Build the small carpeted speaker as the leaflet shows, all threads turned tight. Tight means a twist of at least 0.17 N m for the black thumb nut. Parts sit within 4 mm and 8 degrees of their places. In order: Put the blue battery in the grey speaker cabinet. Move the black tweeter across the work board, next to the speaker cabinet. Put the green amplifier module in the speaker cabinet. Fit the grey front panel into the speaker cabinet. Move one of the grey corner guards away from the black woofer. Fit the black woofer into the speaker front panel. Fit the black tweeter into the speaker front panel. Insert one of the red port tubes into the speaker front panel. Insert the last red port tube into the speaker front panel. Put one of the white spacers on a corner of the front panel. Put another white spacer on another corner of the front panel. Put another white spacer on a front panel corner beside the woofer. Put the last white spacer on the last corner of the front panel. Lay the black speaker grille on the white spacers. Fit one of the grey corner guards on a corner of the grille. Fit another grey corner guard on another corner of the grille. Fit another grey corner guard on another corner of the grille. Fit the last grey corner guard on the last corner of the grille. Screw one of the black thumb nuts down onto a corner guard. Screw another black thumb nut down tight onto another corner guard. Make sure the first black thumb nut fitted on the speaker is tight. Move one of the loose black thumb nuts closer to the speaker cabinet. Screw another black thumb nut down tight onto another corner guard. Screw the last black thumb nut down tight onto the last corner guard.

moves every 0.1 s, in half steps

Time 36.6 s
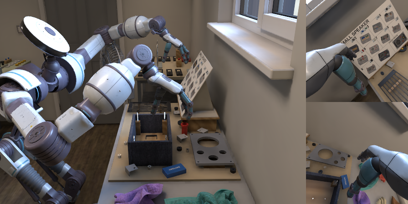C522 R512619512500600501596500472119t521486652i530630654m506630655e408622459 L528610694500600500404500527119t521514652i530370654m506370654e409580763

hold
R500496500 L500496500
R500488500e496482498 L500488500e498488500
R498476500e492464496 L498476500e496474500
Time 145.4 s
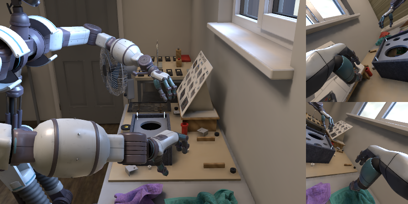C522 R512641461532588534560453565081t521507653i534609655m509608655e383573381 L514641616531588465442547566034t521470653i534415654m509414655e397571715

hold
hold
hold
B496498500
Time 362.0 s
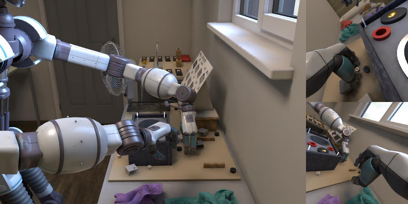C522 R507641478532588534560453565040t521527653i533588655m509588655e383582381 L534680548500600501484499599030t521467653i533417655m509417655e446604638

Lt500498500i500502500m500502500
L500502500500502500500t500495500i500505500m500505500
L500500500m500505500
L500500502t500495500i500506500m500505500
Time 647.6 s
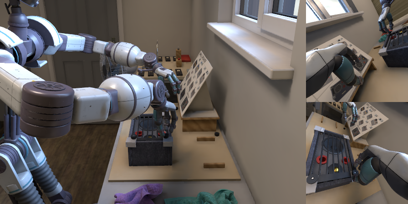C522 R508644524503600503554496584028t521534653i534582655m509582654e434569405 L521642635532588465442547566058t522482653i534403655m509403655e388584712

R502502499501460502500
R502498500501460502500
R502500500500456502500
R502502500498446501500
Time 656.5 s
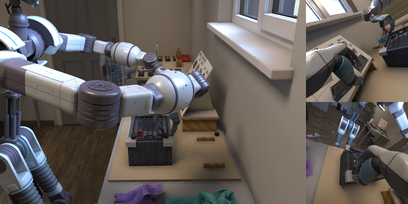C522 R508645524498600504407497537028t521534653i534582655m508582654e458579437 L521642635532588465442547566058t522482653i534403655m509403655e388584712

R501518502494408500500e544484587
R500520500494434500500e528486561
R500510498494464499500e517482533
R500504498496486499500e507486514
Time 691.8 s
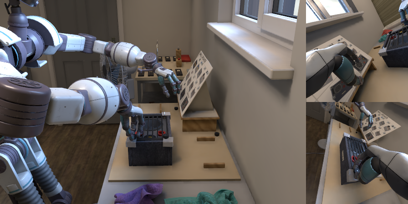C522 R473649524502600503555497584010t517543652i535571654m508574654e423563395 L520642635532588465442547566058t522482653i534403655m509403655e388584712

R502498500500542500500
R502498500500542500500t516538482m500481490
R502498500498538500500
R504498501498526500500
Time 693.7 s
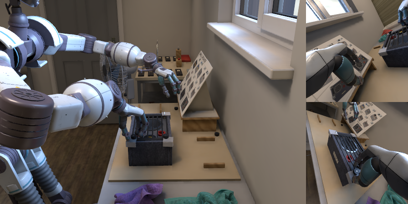C522 R473649524502600502577497563038t521529652i535587654m509587654e423570396 L521642635532588465442547566058t522482653i534403655m509403655e388584712

hold
Rt500501500m500499500
R500498500
R500496500
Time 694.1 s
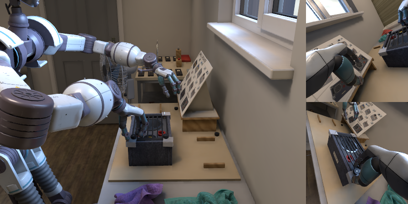C522 R473648524502600502577497563036t521529653i534586655m509586654e423570396 L521642635532588465442547566058t522482653i534403655m509403655e388584712

R500492500
R500484500
R500474500e500480500
R500466500
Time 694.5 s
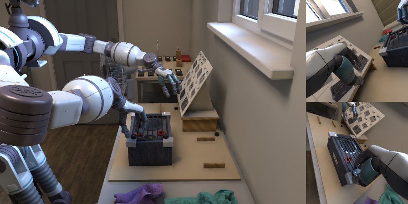C522 R473644524503600502577497563036t521529653i534586655m509586654e423568396 L521642635532588465442547566058t522482653i534403655m509403655e388584712

R500462500
R500470500
R500480500
hold
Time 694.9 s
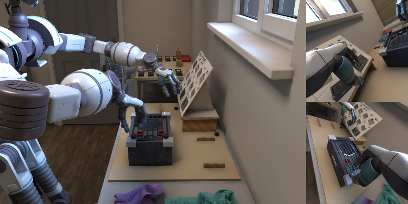C522 R473639524502600502577497563036t521529653i534586655m509586654e423565395 L521642635532588465442547566058t522482653i534403655m509403655e388584712

R500498500
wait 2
Lt500501500i500498500m499501499
Lt499507501i497490501m498513494
Lt500519501i494480501m498532476
Lt500527499i493474499m499539453
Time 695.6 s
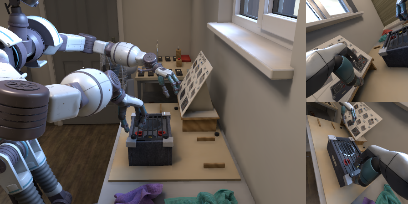C522 R473639524502600502577497563036t521529653i534586655m509586654e423565395 L521642635532588465442547566064t521490654i531392656m508419646e388584712

Lt500524498i492479497m500525454
Li493488497m501511469
Lm501501486
Lm501502492
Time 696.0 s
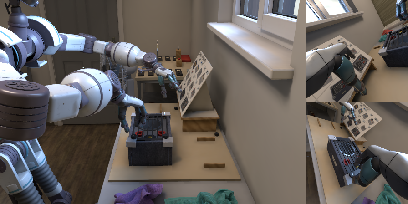C522 R473639524502600502577497563036t521529653i534586655m509586654e423565395 L521642635532588465442547566084t521513652i522371653m508445598e388584712

Lm500500495
Lt501496501i500501500
R510500486501500496500 L500506508502502499500t501492501i500504501m500500499
R526502463503498495500 L501514521507508496500t500490501i500506501
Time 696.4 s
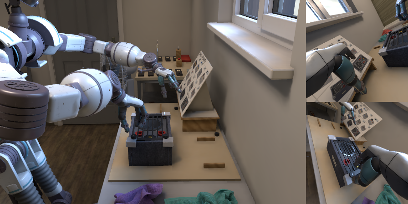C522 R474639523503600502577496563036t521530653i534586655m509586654e422565395 L521642636532588466442547567078t522509653i522377655m508446593e388584712

R542504440509496490500 L501522531512510495500t500490500i500506500
R552504422514494485500e419498453 L500524535514512495500t499490500i499506499
R557506413517492482500e411498453 L501526539518516494500t500489500i500506499
R562506408520492478500e412500457 L502528544523520491500t500489500i500507499
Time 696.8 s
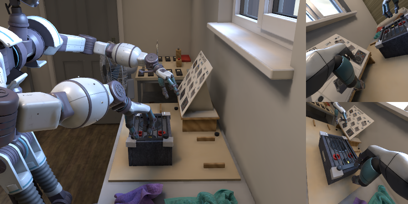C522 R484639508513599511573483566036t521529653i534586655m509586654e406565385 L521647644533590471451542576060t521496653i521386655m508446593e388586711

R562508408522490479500 L501532548526522488500t500489500i500508500
R561510410522490479500 L501536548528524488500t500489500i500510500
R551504428517494482500 L502526540523520491500t500490500i500510500
R532502454509498488500 L502516525514512495500t500490500i500511500
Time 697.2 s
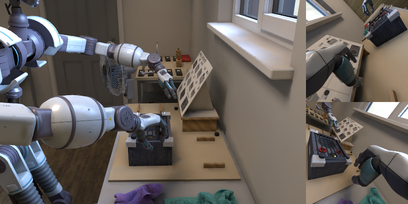C522 R497640491526593526565463566036t521529653i534586655m509586654e393564380 L521654654536591482468530590040t521483653i522398655m508446593e390587710

R518502476505498495500 L499510514507506496500t500491500i500510500
R515502481503498497500 L500508510507506498500t500502500i500501500
R513502481503498497500 L500508510507506498500t500498499i500505499m500500499
R513502481503498497500 L501508511507506498500t500501500i500503500m500499500
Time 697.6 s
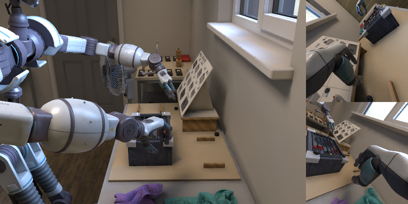C522 R501641486529591530563458566036t521529653i534586655m509586654e393560380 L521656656538591485473526593032t521478653i522405655m508446593e391588710

R515502481503498497500 L500508510507506496500t500497500i500505500m500500501
R515502479503498497500 L500508510507506496500t500499500i500501500m500500501
R516504475505498497500e483538496 L500512518509508496500t500495499i500505499m500500498
R517502471505498497500 L500516527514512493500t500498500i500502500m500500499
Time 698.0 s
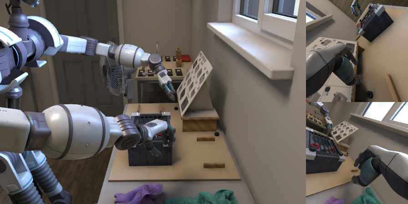C522 R504641482531589533561455566036t521529653i534586655m509586654e391565379 L521658659540591488478522595027t521475653i522409654m508446593e391588710

R521500472503498495500 L500524535519516490500i500502500
R513504483 L498532541521520489500t500501501i500499501m500500501e507500498
L500532543521520489500m500500501e507500498
L500526541517516490500e504500499
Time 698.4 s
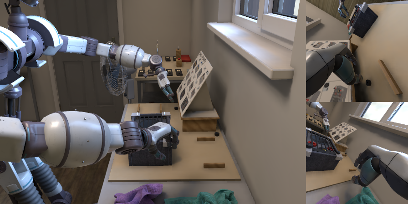C522 R507641478532588534559453565036t521529653i534586655m509586654e389569379 L521663668546588495493509599026t521474653i522410655m509446592e391588710

L498526534514512493500t500499500
L500518527512508495500
L502512523507506496500
L501510515504504499500
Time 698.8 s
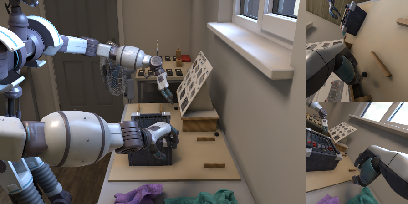C522 R507641478532588534559453565036t521529653i534586655m509586654e389569379 L521667674550587499500501600026t521474653i522410655m509446593e392589709

hold
L500502502
hold
L500500500
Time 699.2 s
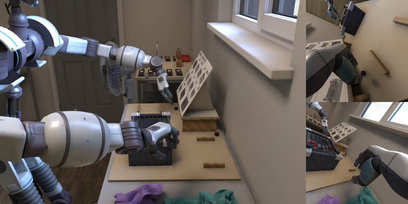C522 R507641478532588534559453565036t521529653i534586655m509586654e389569379 L521668675550587499501500600026t521474653i522410655m509446593e392589709

hold
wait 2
L510516500
L521532499502502499500
L525544498
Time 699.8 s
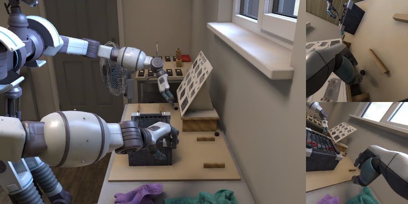C522 R507641478532588534559453565036t521529653i534586655m509586654e389569379 L523671675550587499502500600026t521474653i522410655m509446593e394592708

L527542500
L523536499
L517528498
R498498500502500500500 L508516500
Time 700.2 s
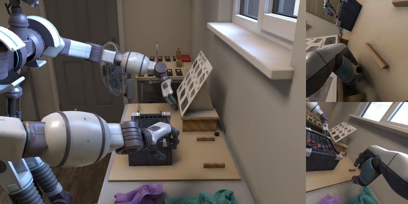C522 R507641478532588534559453565036t521529653i534586655m509586654e389569379 L528679675550586499502500600026t521474653i522410655m509446593e399597704

hold
hold
Li500501499
R502500500 Lt500498500i500505499
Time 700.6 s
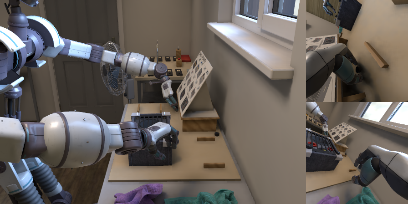C522 R507641478532588535559453565036t521529653i534586655m509586654e389570379 L528679675550586500502499600026t521474653i522410655m509446593e400598703

L500502500t500495500i501507500
L500502500t500495500i501505500
Lt500495500i501506500
Lt500496500i501507500
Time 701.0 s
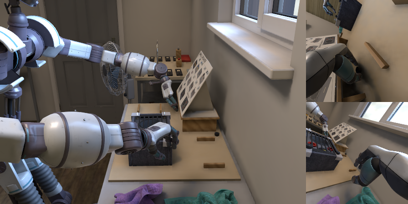C522 R507641478532588535559453565036t521529653i534586655m509586654e389570379 L528679675550586499502500600018t522468653i522413655m509446593e400598703

Lt500496500
Lt500496500i501508500
Lt500496500i502510499
Lt500496500i502511499
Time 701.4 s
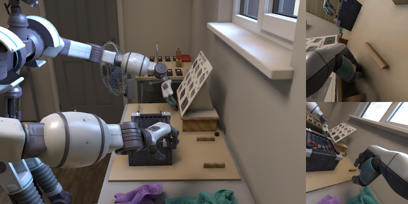C522 R507641478532588535559453565036t521529653i534586655m509586654e389570379 L528679674551586499502500600011t522463653i523417656m509446593e400598703

Lt500496500i502511499
Lt499496500i501510499
Lt500499500i501506499
L501504504t500496499i501509498m500500499
